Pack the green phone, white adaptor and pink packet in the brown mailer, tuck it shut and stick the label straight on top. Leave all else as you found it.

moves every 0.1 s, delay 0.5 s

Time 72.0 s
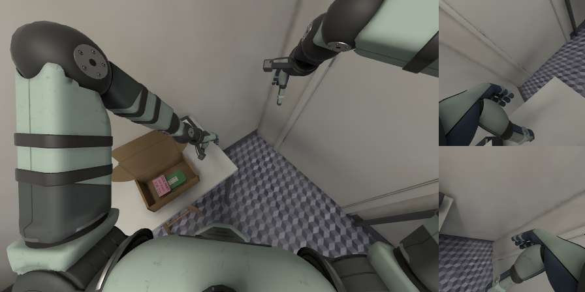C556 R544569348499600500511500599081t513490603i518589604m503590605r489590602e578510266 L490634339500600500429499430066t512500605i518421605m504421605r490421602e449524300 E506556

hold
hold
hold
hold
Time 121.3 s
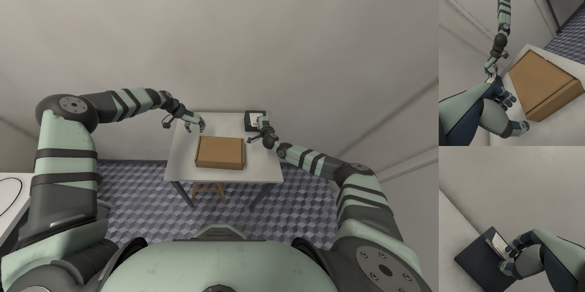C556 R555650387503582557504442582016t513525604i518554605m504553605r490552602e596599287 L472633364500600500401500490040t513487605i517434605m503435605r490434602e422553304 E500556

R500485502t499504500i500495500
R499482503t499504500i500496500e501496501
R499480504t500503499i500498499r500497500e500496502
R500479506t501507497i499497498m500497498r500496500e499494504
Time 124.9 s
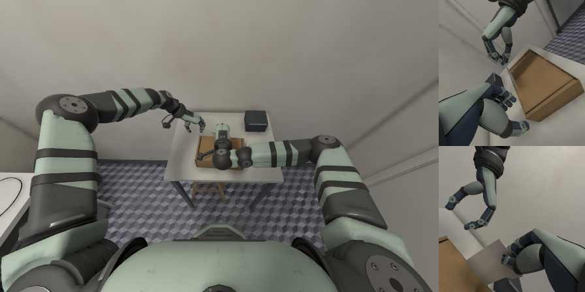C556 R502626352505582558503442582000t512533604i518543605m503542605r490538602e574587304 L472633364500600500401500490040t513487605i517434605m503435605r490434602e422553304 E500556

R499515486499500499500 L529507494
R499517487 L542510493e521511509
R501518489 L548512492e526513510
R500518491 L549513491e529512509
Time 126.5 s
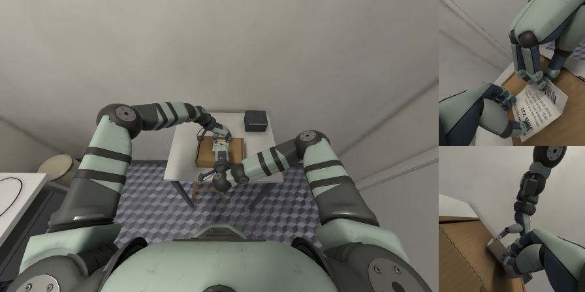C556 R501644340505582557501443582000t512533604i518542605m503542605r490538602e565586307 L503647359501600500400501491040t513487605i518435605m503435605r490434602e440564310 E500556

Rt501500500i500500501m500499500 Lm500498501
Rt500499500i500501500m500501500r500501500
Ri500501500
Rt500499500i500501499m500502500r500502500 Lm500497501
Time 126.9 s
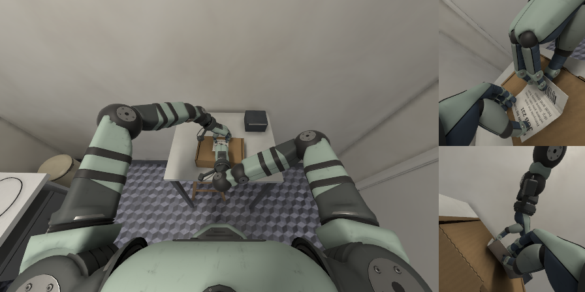C556 R501644340505582557501443582000t512533604i518542605m503542605r490538602e565586307 L503647359501600500400501491040t513487605i518435605m503435605r490434602e440564310 E500556

Rt500499500i500504500m500502500r500502500
Rt500496500i500509500m500505500r500506500
Rt500490500i500515499m500511500r500514501
Rt501485500i500515499m500511500r500515501 Lm500497501
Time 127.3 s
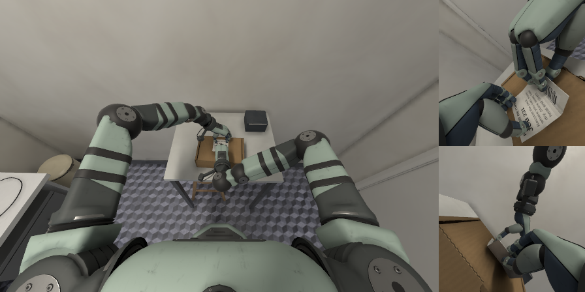C556 R501644340505582557501443582000t512532604i518544606m503542605r490538602e565586307 L503647359501600500400501491040t513487605i518434605m503435605r490434602e440564310 E500556

Rt501486499i500510499m500510500r500510500
R500500499t500489499i500504500r500507499 Lt500500499m500496501
Lm499496502
Rt500502501
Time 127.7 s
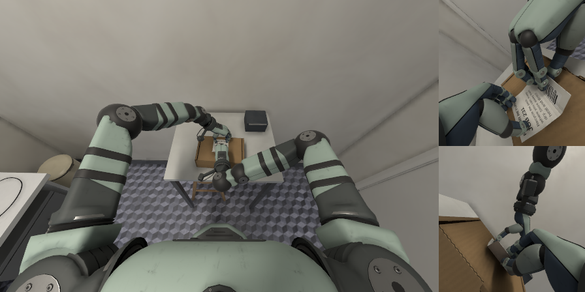C556 R501644340505582557501443582002t512530604i517545606m503545605r490541602e565586307 L503647359501600500400501491040t513487605i518434605m504435605r490434602e440564310 E500556

Rt500506501 Li500501500
R500500496499501501500t500507501 Lt500500501
R500500490496502502500 Lm500495502
R499500485494503502500
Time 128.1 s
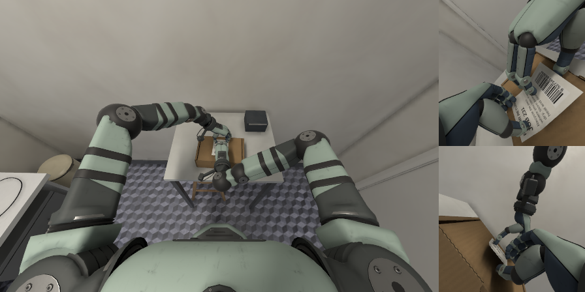C556 R501644340505582557501443582028t513517604i517558605m503557605r490555603e565586307 L503647359501600500400501491040t513487605i518434605m504435605r490434602e440564310 E500556

R499500484493504501500
R499500484493504501500
R499500484494503502500
R499500488495502502500 Lm499495501
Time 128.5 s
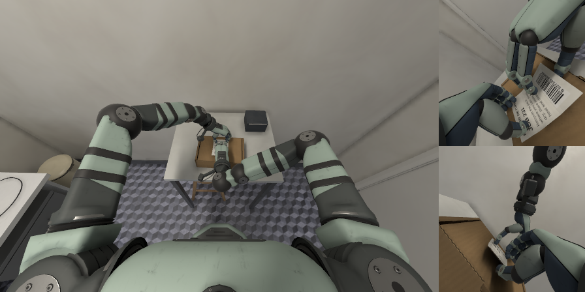C556 R501644340505582557501443582029t513517604i517559605m503559605r490559602e565586307 L503647359501600500400501491040t513487604i517434605m503435605r490434602e440564310 E500556

R500500494
Lm499494501
hold
hold
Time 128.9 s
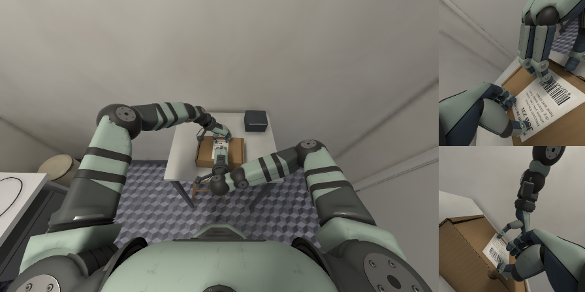C556 R500645333505588548507452587026t513520605i517559605m503559605r490559602e568594304 L503647359501600500400501491039t513487605i517435605m504435605r490434602e440564310 E500556

hold
R500500500
hold
hold
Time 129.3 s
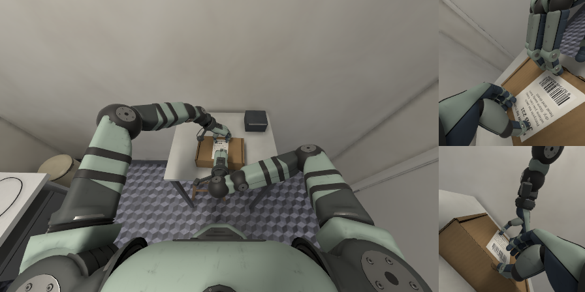C556 R500645330505590544509456589026t513520605i517559605m503559605r490559602e568597303 L503647359501600500400501491040t513487605i517435605m503435605r490434602e440564310 E500556

hold
R501507501501500500500 Lt499501499m500494502
R501514502502500500500 L500502499
R500515503502501500500
R500513503502501500500
R501510503 Lt500500501
R501507504 L500502497
R501503503 L499502491
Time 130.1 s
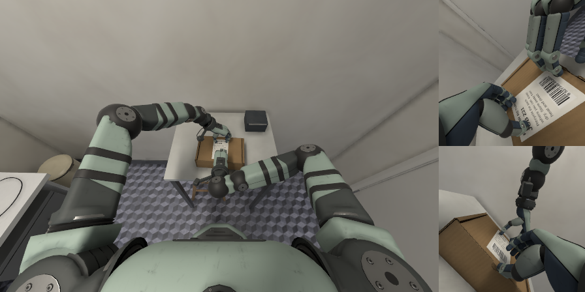C556 R500646330505590544509456589026t513520605i517559605m503559605r490559602e568597303 L503647359501600500400501491040t513487605i517435605m503434605r490434602e440564310 E500556

L499502484
L498503480
L497503480m501499500
Rt499501500m501501502 L498503480
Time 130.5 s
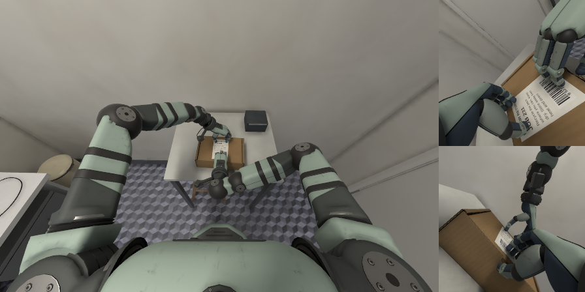C556 R500652332505588547510453588026t513520605i517559605m503559605r490559602e565596304 L503647359501600500400501491041t512488604i517435605m504434605r490434602e440564310 E500556

L498503480m501502500
L498502480m501502500
R500500500 L497501482m501503500
R500490498t500502499 L495492491
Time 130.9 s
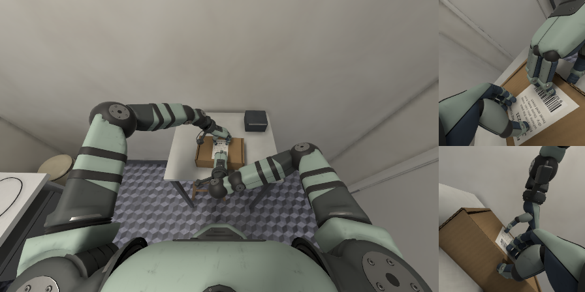C556 R500652332505588547510453588026t513519605i517559605m503558604r490559602e565596304 L503647355501600501400501491042t512488605i517435605m503430606r490434602e437562310 E500556

R502478498m500501501 L491483501m500503500
R510471500501501500500m499500500 L478480505e484489494
R519471504501502500500t500499500m499500499e522488499 L465482504e475491491
R530473510501504500500 L457484504
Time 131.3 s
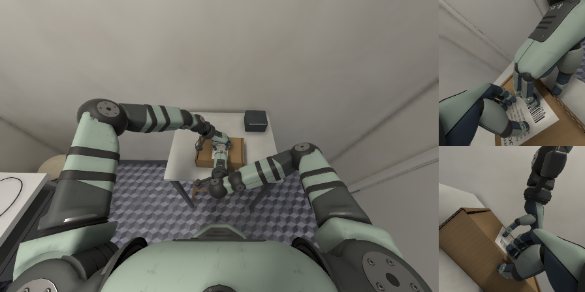C556 R500652333505588547510453588027t513519605i517559605m504558605r490559602e565596304 L502648347501600501400501491042t512488605i517435605m503431606r490434602e433559309 E500556

R539476516501505499500m500500499 L454486505
R544477518501506499500 L454486506
R545478518501506500500 L455485506
R544478517502506500500 L456486505
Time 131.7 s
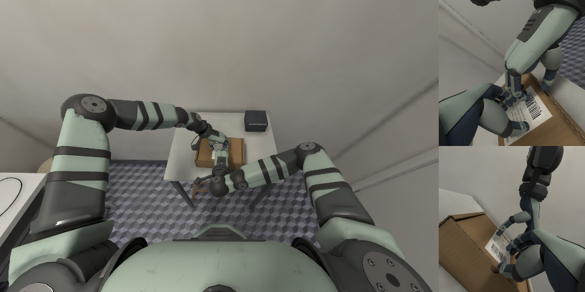C556 R501644332505588547510453588025t513521604i517559605m504559606r490559602e568595303 L497642346500600500400500491041t512488605i517435605m504434606r490434602e428554306 E500556

R543478517502505500500 L456486505
R536481514501504500500 L463488504
R528486511501504500500 L471491503
R516493506 L484495502
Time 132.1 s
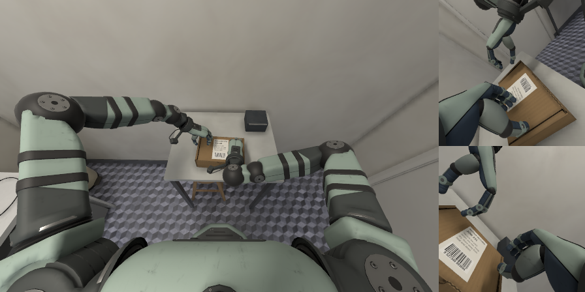C556 R517634338510588547516452586026t512520604i517559605m503559605r490559602e584589300 L478636349501600500400501491040t512488605i517435605m504435606r490434602e416550301 E500556

L494498500
hold
hold
R500499499 L501499499
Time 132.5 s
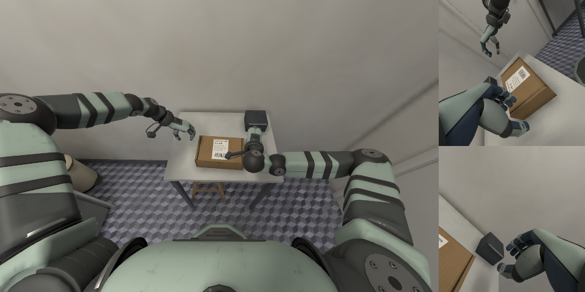C556 R535625346513587548522451584026t512520604i517559605m503559605r490559602e598587291 L460630351500600500400500491040t512488605i517435605m504435606r490434602e408546296 E500556

hold
L502499499
hold
hold
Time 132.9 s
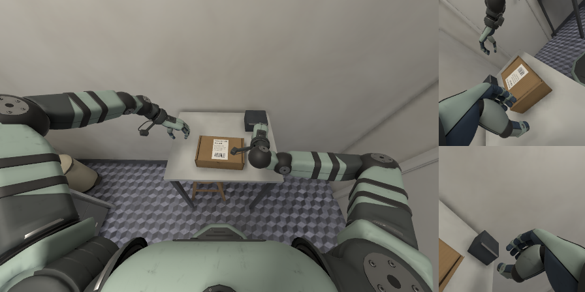C556 R539623347514587548524450583026t512520604i517559605m503559605r490559602e601587288 L455629352500600500400500491040t512488605i517435605m504435606r490434602e407546294 E500556

L501500499
hold
hold
hold
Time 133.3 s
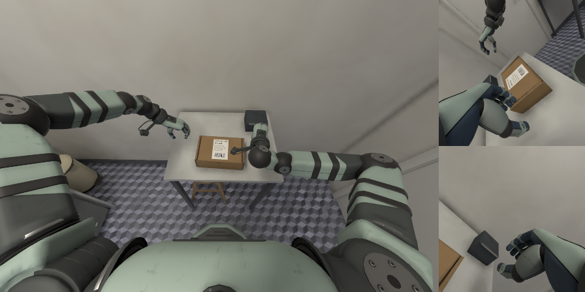C556 R539623348514587548524450583026t512520604i517559605m503559605r490559602e601587289 L456629352500600500400500491040t512488605i517435605m504435606r490434602e407546295 E500556

hold
hold
hold
hold
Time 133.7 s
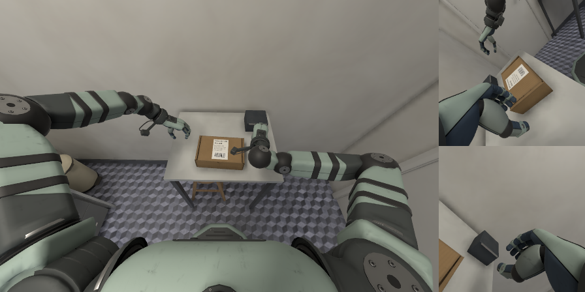C556 R539623348514587548524450583026t512520604i517559605m503559605r490559602e601587289 L456629352500600500400500491040t512488605i517435605m504435606r490434602e407546295 E500556

hold
hold
hold
hold
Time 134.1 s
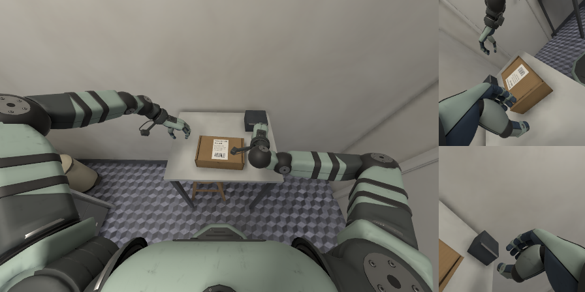C556 R539623348514587548524450583026t512520604i517559605m503559605r490559602e601587289 L456629352500600500400500491040t512488605i517435605m504435606r490434602e407546295 E500556

done
